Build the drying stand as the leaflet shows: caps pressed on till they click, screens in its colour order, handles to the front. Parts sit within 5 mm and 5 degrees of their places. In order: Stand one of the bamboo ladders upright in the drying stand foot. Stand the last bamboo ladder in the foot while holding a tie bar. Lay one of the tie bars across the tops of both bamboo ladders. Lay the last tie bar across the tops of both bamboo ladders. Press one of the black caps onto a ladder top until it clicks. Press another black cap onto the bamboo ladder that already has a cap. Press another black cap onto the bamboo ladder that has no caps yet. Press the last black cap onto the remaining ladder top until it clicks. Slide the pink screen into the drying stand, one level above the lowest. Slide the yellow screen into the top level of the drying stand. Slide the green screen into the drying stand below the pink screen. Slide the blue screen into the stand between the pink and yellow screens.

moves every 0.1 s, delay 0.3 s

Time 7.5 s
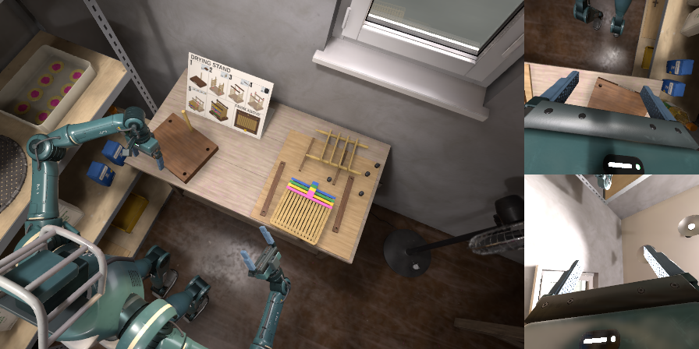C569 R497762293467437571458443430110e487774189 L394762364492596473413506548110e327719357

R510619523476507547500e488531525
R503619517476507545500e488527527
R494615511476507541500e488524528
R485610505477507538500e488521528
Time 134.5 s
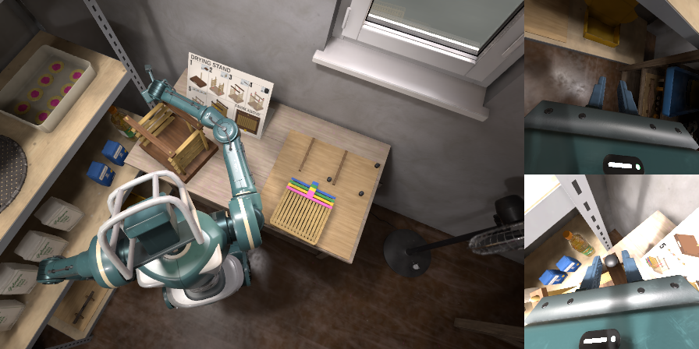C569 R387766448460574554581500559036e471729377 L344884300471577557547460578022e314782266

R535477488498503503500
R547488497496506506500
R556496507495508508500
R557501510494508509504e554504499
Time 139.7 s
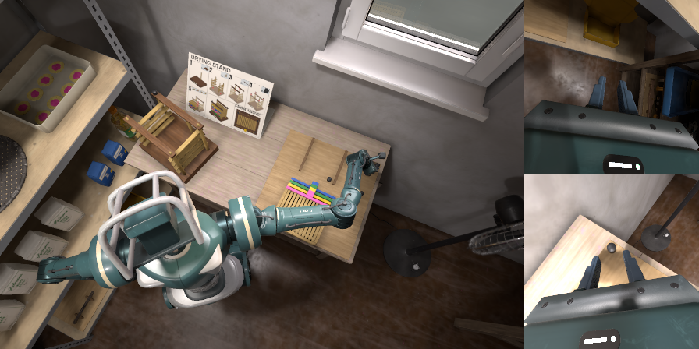C569 R632821385563574524535500406040e568748312 L344884299471577557547460578022e314783266

R514517505
R511514505
R506509503
R502503501
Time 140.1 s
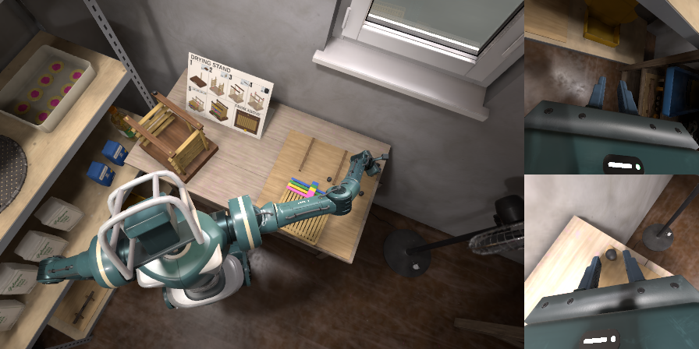C569 R638829388562575524535501406040e565748325 L344884300471577557547460578022e314783266

hold
R500500500500500500460
hold
hold
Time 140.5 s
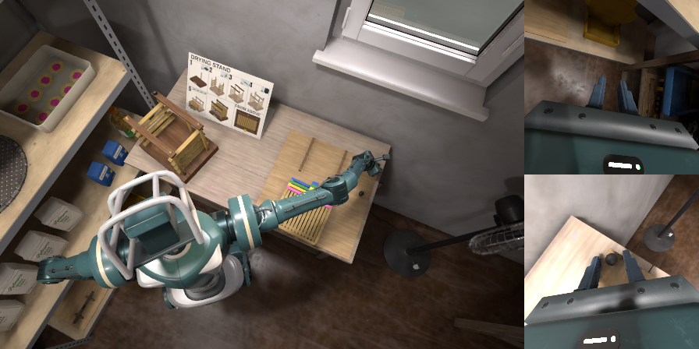C569 R640831389562575524535501406040e564748330 L344884300471577557547460578022e314783266

hold
hold
hold
hold
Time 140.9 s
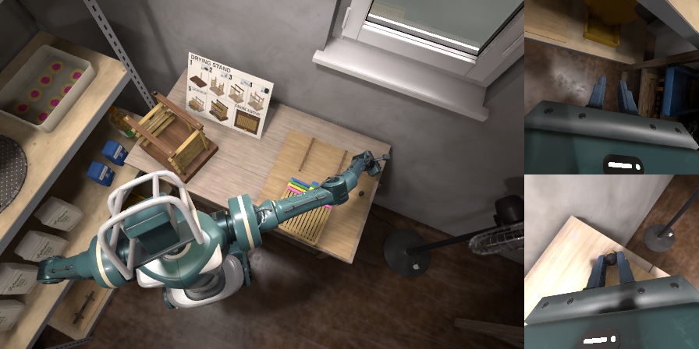C569 R640831389562575524535501406020e564748330 L344884300471577557547460578022e314783266

hold
R498484500
R495468502
R483459506500497501500e511495460
R469461511500493501500e508495463
R456469515500490501500e506495470
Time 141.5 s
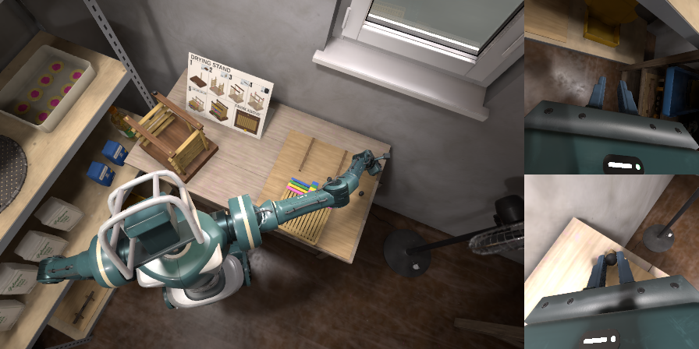C569 R639827389562575524534501406020e565748327 L344884300471577557547460579022e314783266

R448479518501488501500e503497477
R444485519501487502500e502499483
R443487518500487502500e501500488
R442488517500486502500
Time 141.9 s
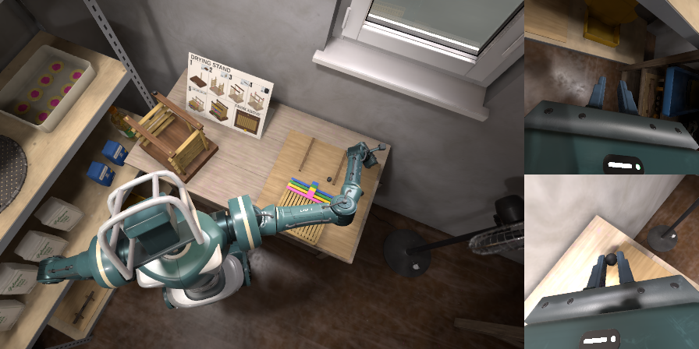C569 R623812395558575532546502411020e568746310 L344884299471577557547460578022e314783266

R442487517500486502500
R443486516500487502500
R443486515500487502500
R442486514501486502500
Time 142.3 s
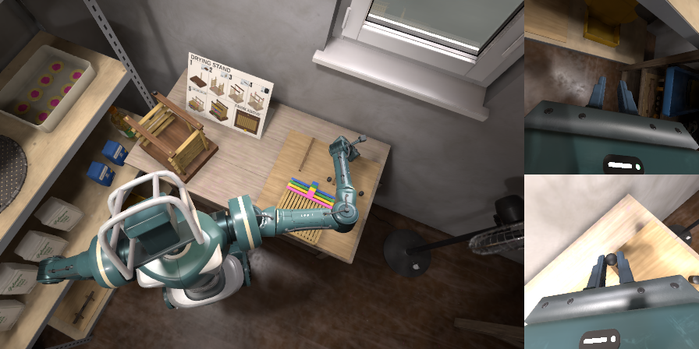C569 R599806402549576543562504422020e569745306 L344884300471577557547460578022e313783266

R443486513500486502500
R441484513500486502500e499502507
R442484512500486502500e499503511
R443484511501486501500e499502513
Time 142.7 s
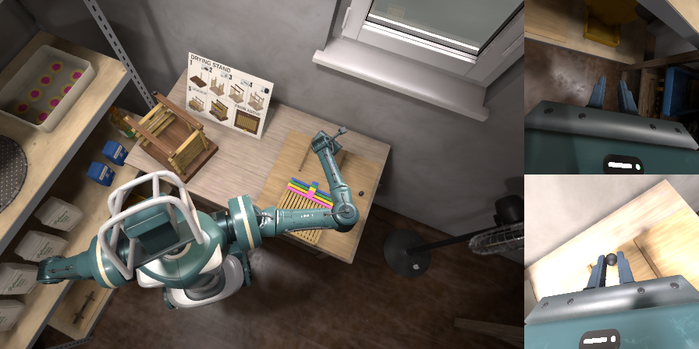C569 R578800407540577551574506433020e569745306 L344884300471577557547460578022e313783266

R442484511501486501500
R441484510501486501500
R442484509500486501500
R442484508500486501500
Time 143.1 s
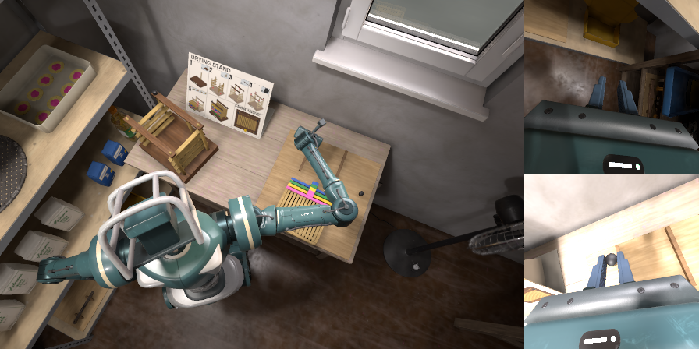C569 R551793412526577559587507452020e568745312 L344884299471577557547460578022e314783266

R442483507500485501500
R441482506501485501500
R441482505501485501500
R441483505501485501500
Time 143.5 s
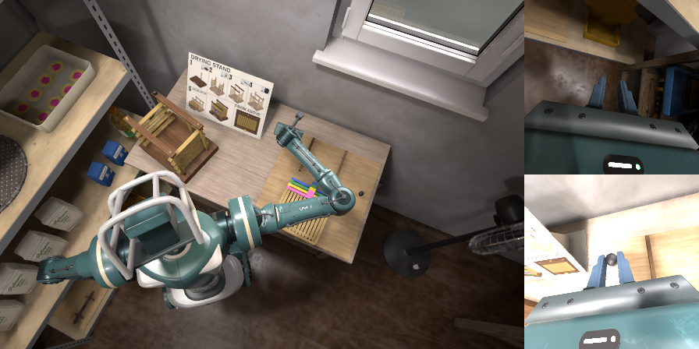C569 R527786416513577563595508471020e566744323 L344884300471577557547460578022e313783266

R442482504501485500500
R442482503501485500500e484492533
R442482502501485500500e481488533
R441483502501485500500
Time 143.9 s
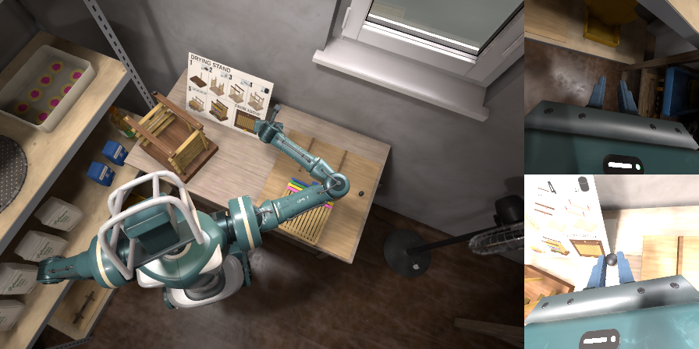C569 R502778418498576565599509492020e561743336 L344884300471577557547460578022e313783266

R441483502501485500500
R441484502501484500500
R442484502501485500500
R442486500501485500500
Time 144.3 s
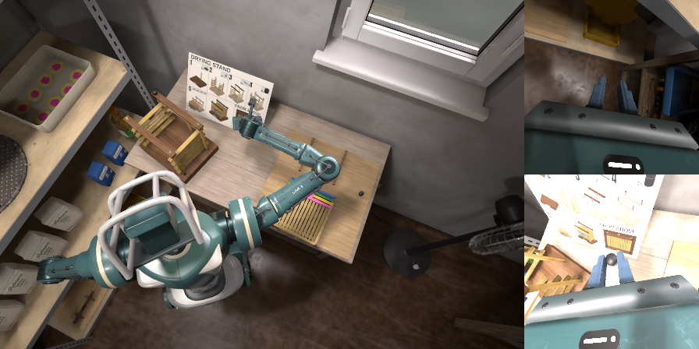C569 R478771418485575564599509513020e553739350 L344884299471577557547460578022e314783266

R440485500501485500500e466489529
R440486500501484500500e465487526
R441487500501485500500e463488524
R442488499501485500500e461491522
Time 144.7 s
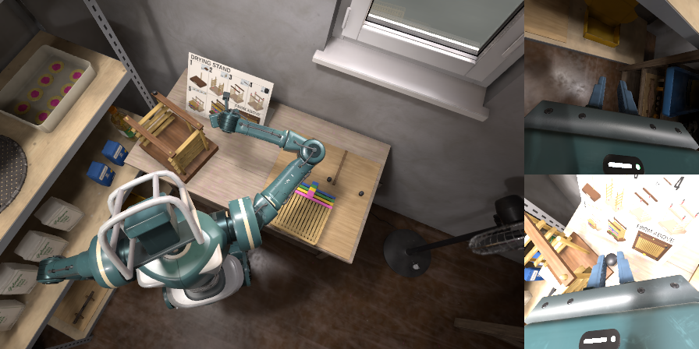C569 R453765419471575560593508535020e539735363 L344884300471577557547460578022e314783266

R441489499501485500500e459493520
R441489499501485500500e456494518
R440489498501485499500e456494515
R440490498502485499500e452495513
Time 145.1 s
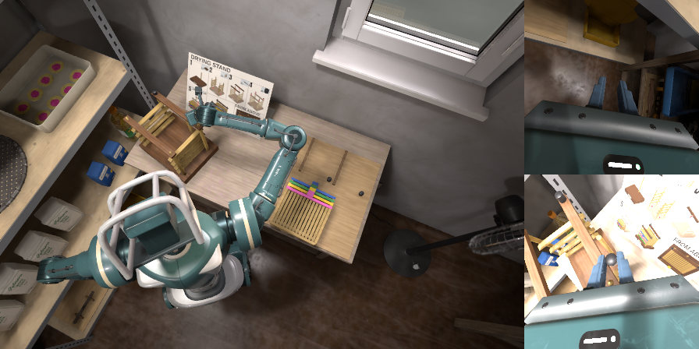C569 R429759418459574554584507554020e523730372 L344884300471577557547460578022e314783266

R440491498502485499500e451496510
R441492497501485500500e451498507
R440493497501484500500e449499504
R441494497502485499500e448500500
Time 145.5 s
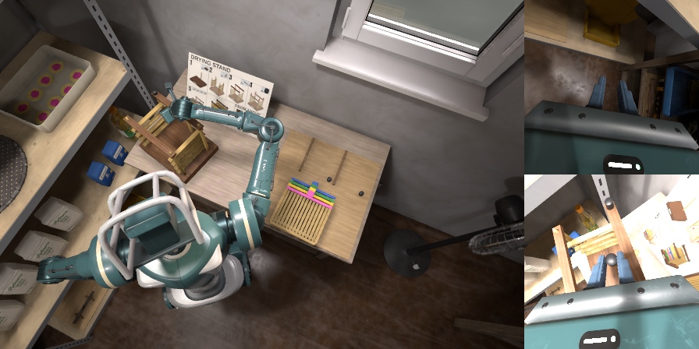C569 R404755418450574545570504571020e503728378 L344884300471577557547460578022e314783266

R441494497502485499500e446500496
R442497496502485499500
R446501496502486499500
R463512497502491499500
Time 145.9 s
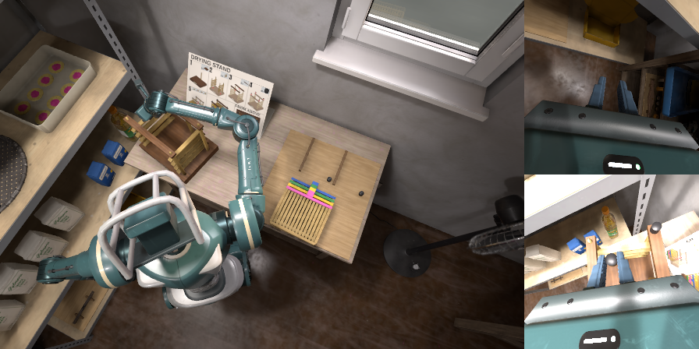C569 R382753417443574536555502583020e487728379 L344884300471577557547460578022e314783266

R481520499501496500500
R494517501
R499509501
R500502500500499500500
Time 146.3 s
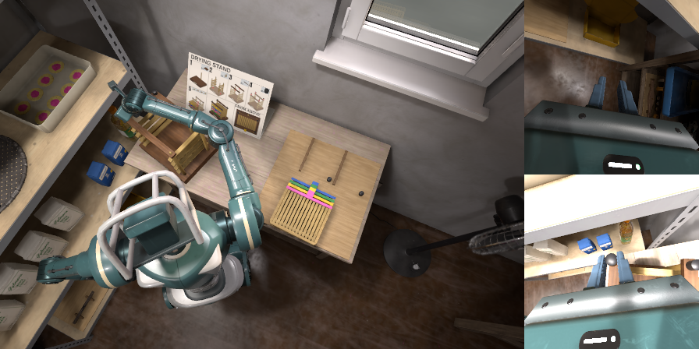C569 R362757415439574527540500591020e465731375 L344884299471577557547460578022e314783266

hold
R501500501500500500500
hold
hold
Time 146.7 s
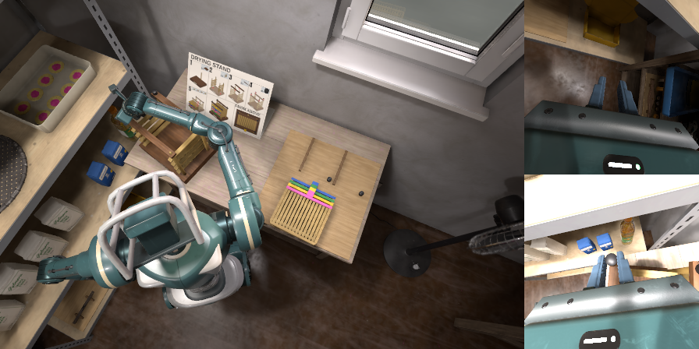C569 R362759415439574527539500592020e464733375 L344884299471577557547460578022e314783266

R500505502
R500509504
R499511503
R500509501
R500509500
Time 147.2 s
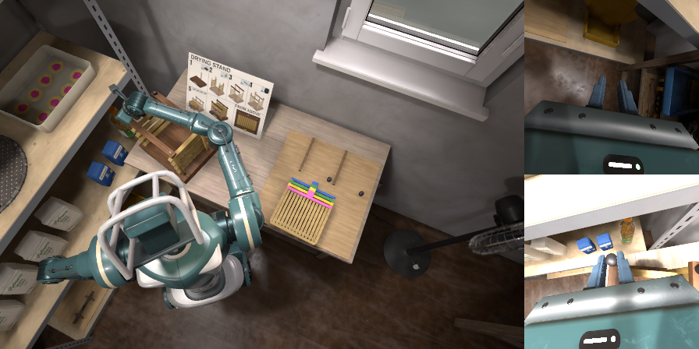C569 R362760416439574527540500592020e464734375 L344884299471577557547460578022e314783266

R500511500
R500513500
R501514500e504503501
R501517500
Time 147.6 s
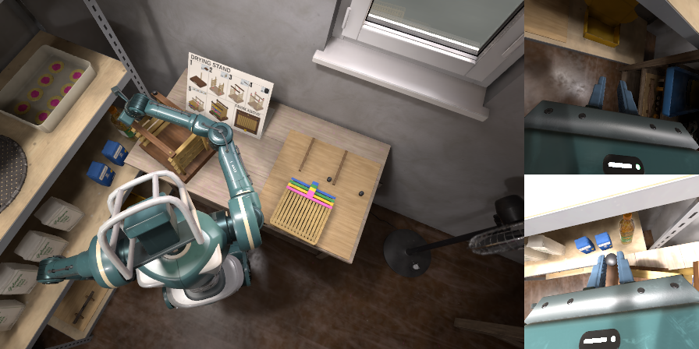C569 R362763416439574527540500592020e465735376 L344884300471577557547460578022e314783266

R500522501
R500523501
hold
hold
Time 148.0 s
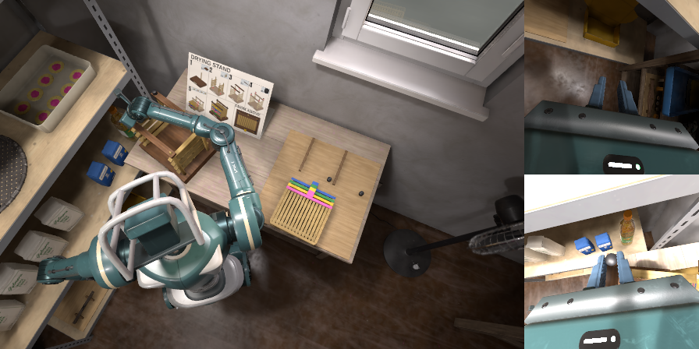C569 R362765416437572528540499592020e466736376 L344884299471577557547460578022e314783266

hold
R500510501
R500501501
R500498502
R500496501
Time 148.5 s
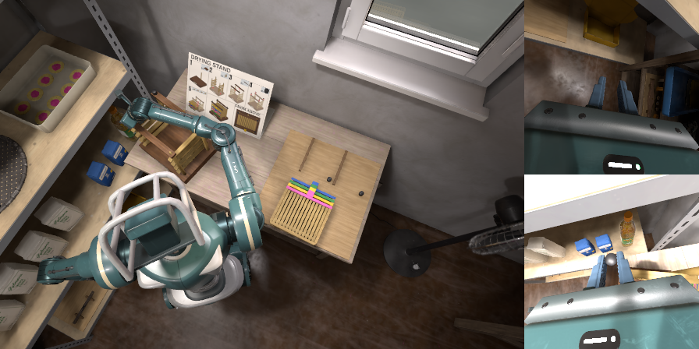C569 R362766416436571528540500592020e466737376 L344884299471577557547460578022e314783266

hold
hold
hold
R500502500
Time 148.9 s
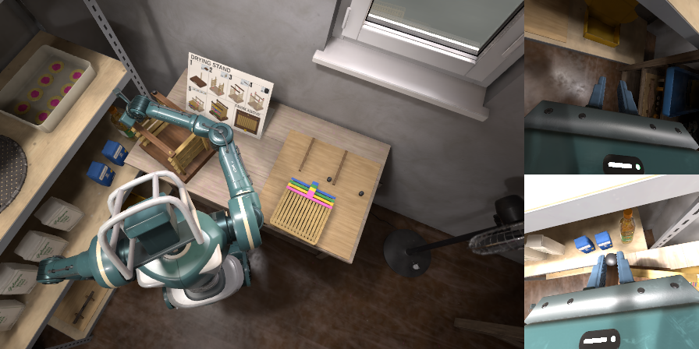C569 R362765416439574527540500592020e465736376 L344884300471577557547460578022e313783266

R500506500500500500516
hold
R501504500
hold
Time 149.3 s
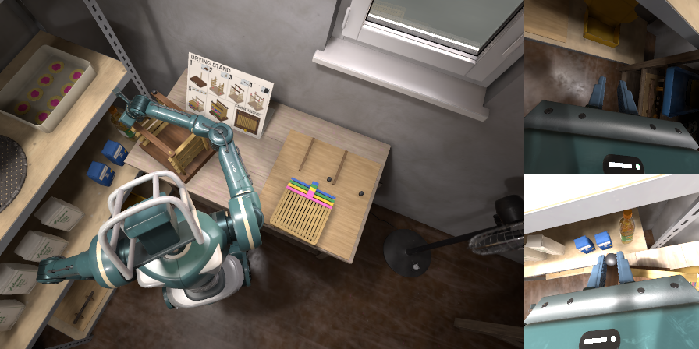C569 R361766416438574527540500592023e465736376 L344884300471577557547460578022e313783266

hold
hold
R507492497
R513479494
R515466494
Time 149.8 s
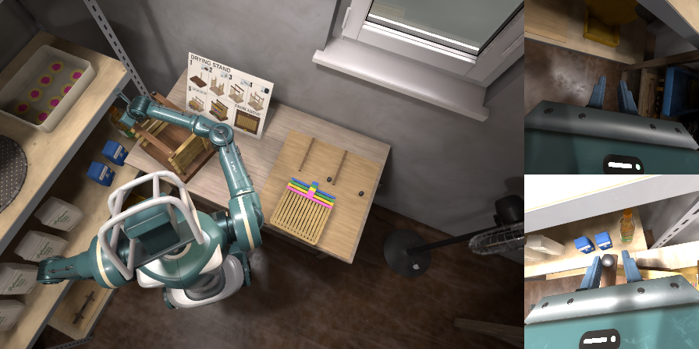C569 R362766416438574527540500592036e465737376 L344884299471577557547460578022e313783266

R513462495e509478500
R509466496
R505474497
R502486498
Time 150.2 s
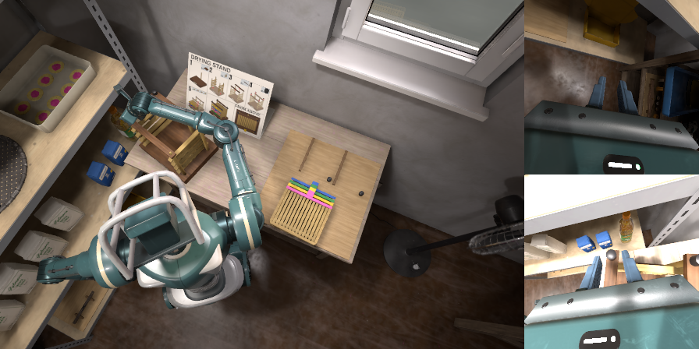C569 R367754414438574527540500592036e470731377 L344884300471577557547460578022e313783266

hold
hold
hold
hold
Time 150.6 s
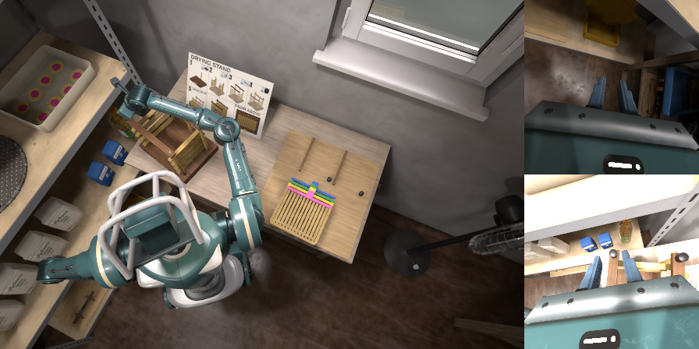C569 R369747413438574527540500592036e471727376 L344884300471577557547460578022e314783266

hold
B499498497
B498495493
B496490488
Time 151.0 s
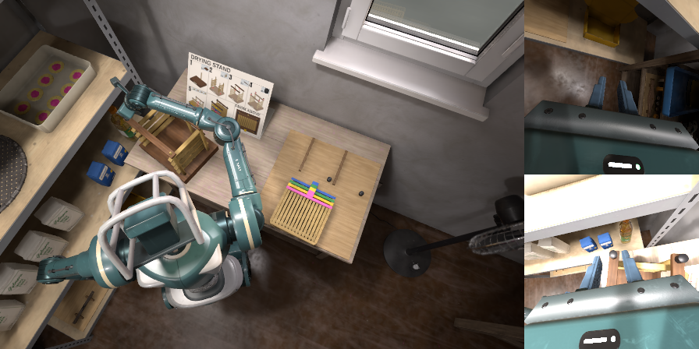C569 R369747413438574527540500592036e471727376 L344884300471577557547460578022e314783266

B495486483
B493482478
B492479474
B490475470
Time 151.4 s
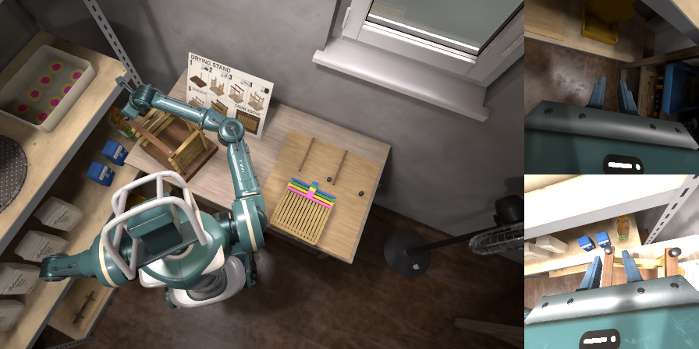C569 R377747415439574528543500590036e478727375 L348884302473577558550460577022e317783270

R501500500 B489472465
B488469462
B487467459
B486465457
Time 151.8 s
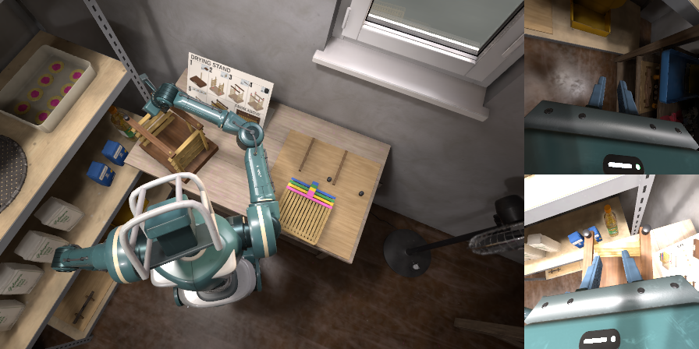C569 R399747418442574534550500586036e497727370 L361884308478577560556460572022e328783279

B485463454
B485462452
B484461451
B484460451
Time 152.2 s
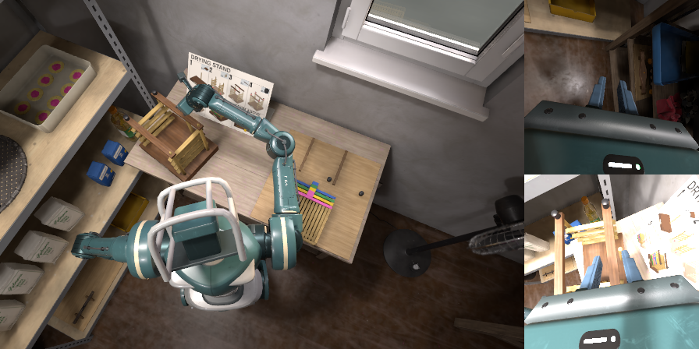C569 R428747420446574540559500581036e516727363 L379884315484577562563460566022e340783288

B484460451
B484461451
B484462452
B485463454
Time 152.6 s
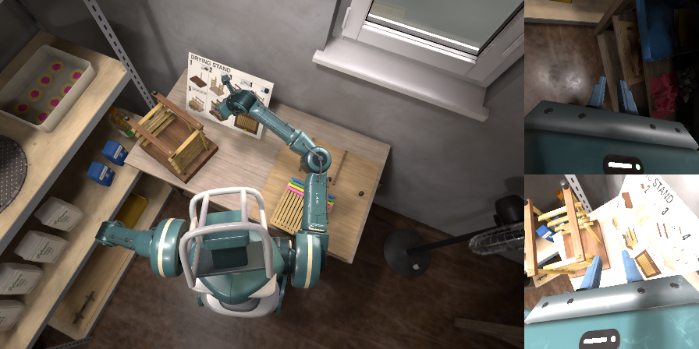C569 R466747418452574547570500571036e545727349 L402884321493577564572460556022e360783299

B486465456
B487467458
B488469462
B489471465
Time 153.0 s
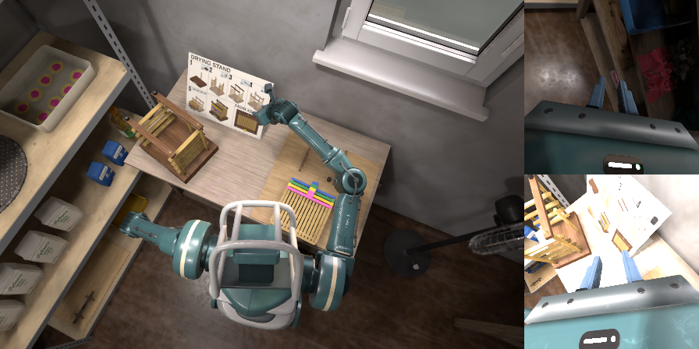C569 R507747409460574554580500560036e577727326 L428884323503577564580460545022e386783309

B490475469
B492479473
B493482478
B495486483
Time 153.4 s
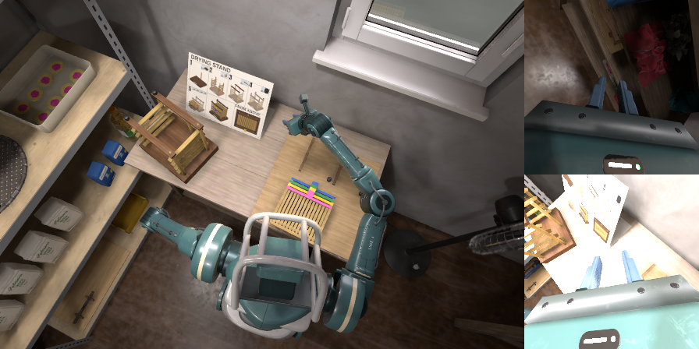C569 R533747400465574558586500551036e594727310 L446884322509577563584460536022e402783313

B496490487
B498494492
hold
hold
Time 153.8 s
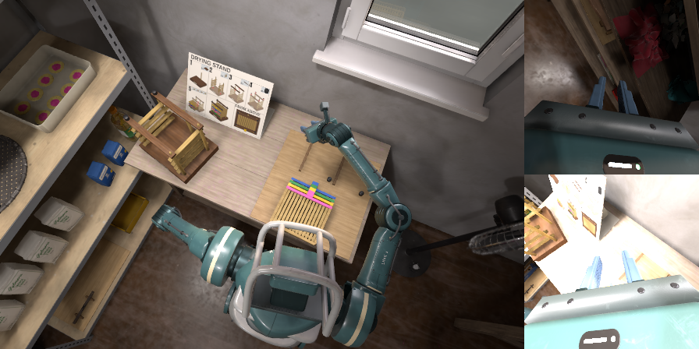C569 R546747394468574559588500547036e602727301 L455884321513577563586460532022e411783314

hold
hold
hold
R506505491500501499500 L498497499495500502518
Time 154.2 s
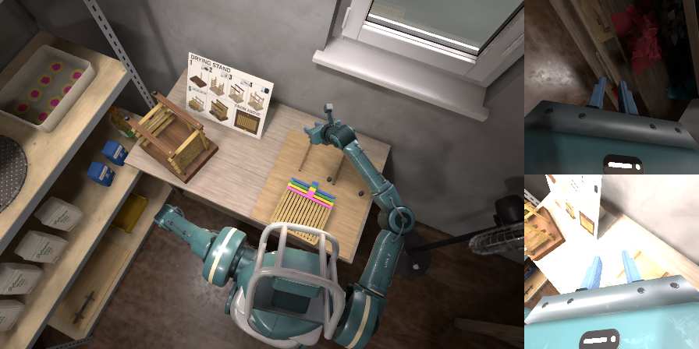C569 R547747394469574559589500546036e603727300 L456884321513577563586460531022e412783314

R512511481 L496493497490499503500
R519516474499502498500 L495489496485498504500
R521518470498502498500 L495487494482498505500
R524522464498503498500 L495486494481498506500
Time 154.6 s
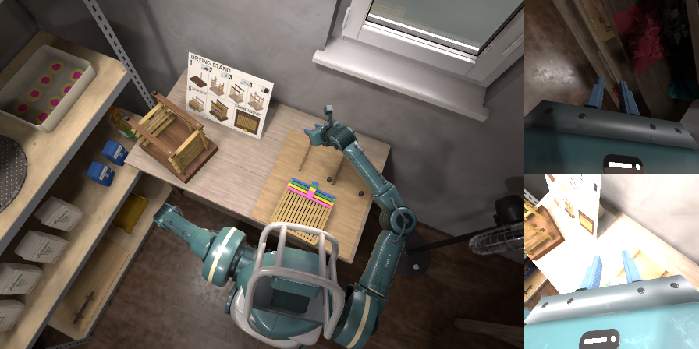C569 R548749391470574560589499545036e604727300 L455883321512580559587463533029e411782315

R528526458498504498500e539505471 L495485493481498506500
R531528455497504497500 L496482493480498504500
R531527456496503497500 L498479493480497503500
R530528457496504498500 L502475494480495500500
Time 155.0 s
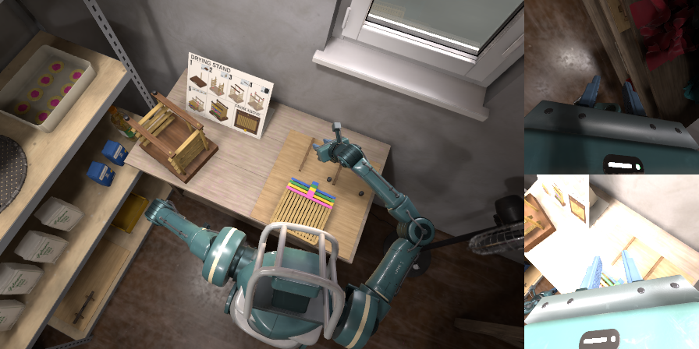C569 R559758376475576560591497541036e623730289 L453877318503594535588481544040e406769317

R531528456495504498500 L507471493481493498500
R531529456495504498500 L510467493482492496500
R531529457495504498500 L512465493482492495500
R531529457494504499500e521508460 L514464494482491494500
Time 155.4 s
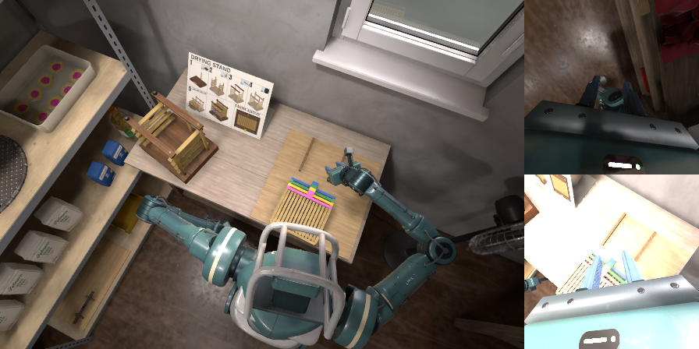C569 R572770357481580557593496536036e636734275 L454867316501600508585495553040e402757316

R532529457493505499500 L515463494482491493500
R532529458493505499500 L515463494482491493500
R532530457493505499500 L516462495482490493500
R532530457493505500500 L521461498483490493500
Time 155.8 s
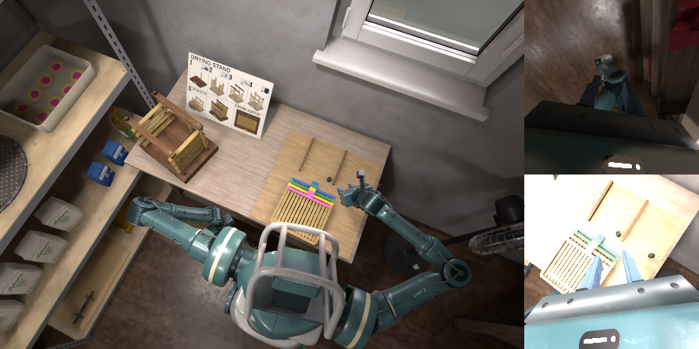C569 R585782339486584552595497531036e645738258 L459852313510598484577503563040e398749311

R531529458493505500500 L527461502484490493500
R532530458492505500500 L535462509485490493500
R532530459492505500500 L542465516487490493500
R532531459492505501500 L547470521490491494500
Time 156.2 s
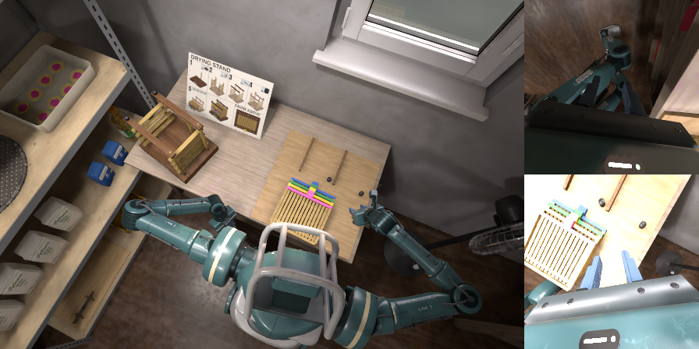C569 R598794322490589544597499524036e650743239 L468835313523590464569511572040e397745308

R532530459492505501500 L548475525493492495500
R533530458491505501500 L550479528496493496500e523513534
R532530459491506501500 L550483529498493496500e527509535
R532531459491506501500 L550486530499494497500
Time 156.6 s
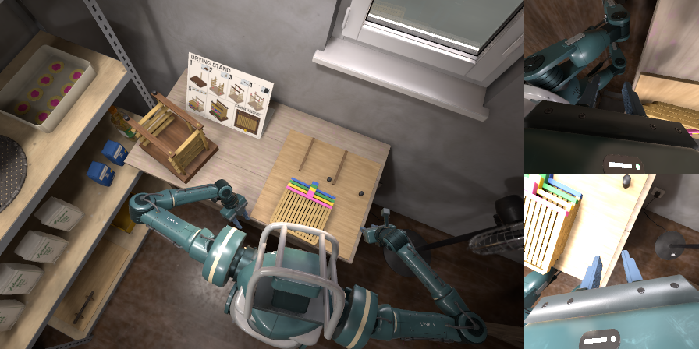C569 R612807305492593535599502517036e649746219 L487822321536582455560516578040e402750318

R532531459490506501500 L549488531500495497500
R533531460490506501500 L549489532501495498500
R533531460490506501500 L549491533502495498500
R533531460490506502500 L549493533502496498500
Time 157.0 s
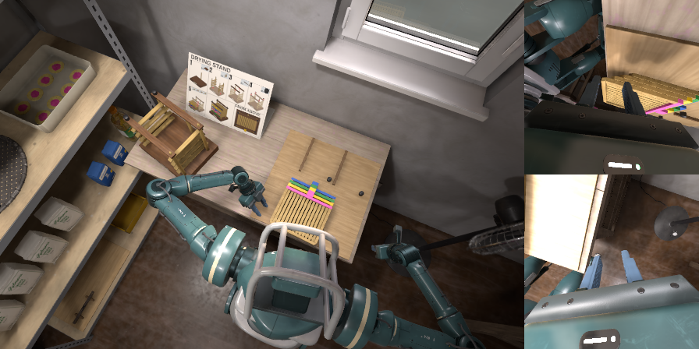C569 R625820287493597523600505508036e646746205 L507816333544579456554516583040e415754333

R533531460490506502500 L550494534503496498500e541503525
R531529462490506502500 L549495534504496499500e542501522
R529528463490506502500 L549495534504496499500e546501520
R525523469491505501500 L549496535504496499500e547500517
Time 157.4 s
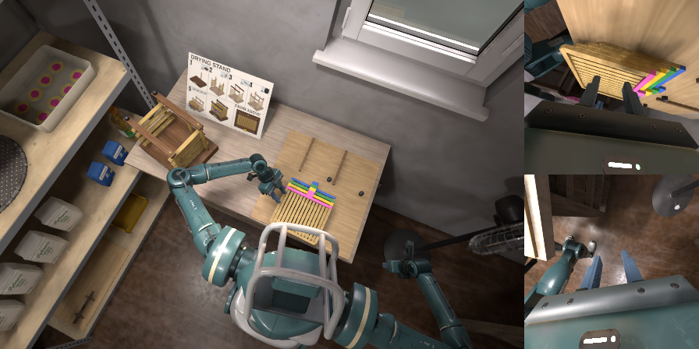C569 R639833271492599510600509498036e643745199 L528812347548578461550512586040e431757344

R519517477494503501500 L549497535505496499500
R510509488497502500500 L548498535506497500500
L549500534506497500500
L548507530505497500500
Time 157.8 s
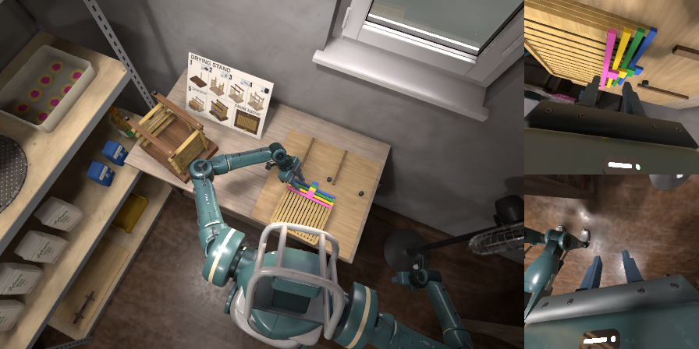C569 R650843258489599498599510490036e643745199 L548810361551580468545507589040e451757351

L546514523504497499500
L534520511
L522522501502499500500e525507496
L510516498
